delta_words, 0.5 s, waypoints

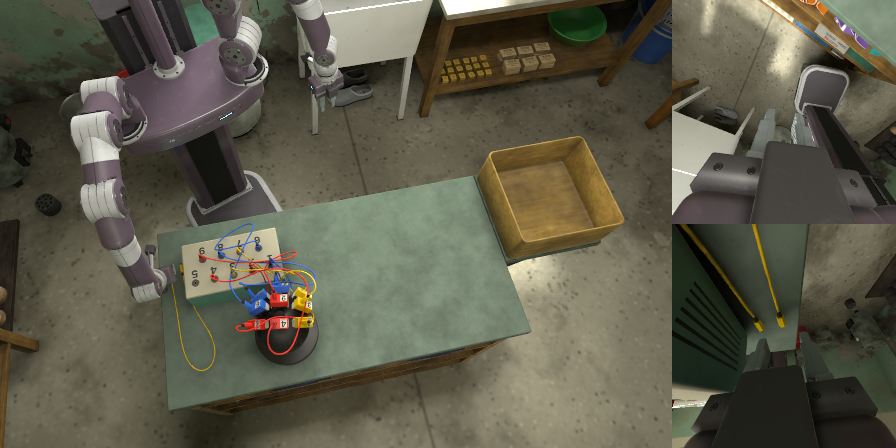R -518 1380 456, -16 86 48, -95 0 -31, 44. L -24 1195 946, -1 100 0, -85 -1 -52, 26. Base. Camera 1446, 1 91 41, 100 -1 0

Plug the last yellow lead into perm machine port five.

R down 22 near 1 tipnear 1 L right 0 tipaway 0
